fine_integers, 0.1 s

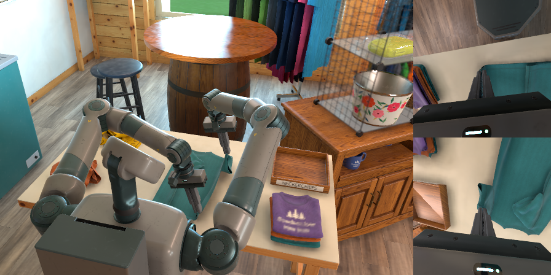R 721 -147 110, 12 -23 -97, 4 97 -23, 1. L 411 -99 48, 0 -27 -96, 1 96 -27, 3. Base. Camera -588 -347 1045, 82 18 -55, 23 -97 2
72125,-14655,10978,394,29957,-3480,137,41102,-9869,4777,140,31075,-4279,338,0,0,0

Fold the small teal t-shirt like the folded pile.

72125,-11530,12022,533,29452,-4292,0,41157,-8881,5172,122,30947,-5292,548,0,8,-2
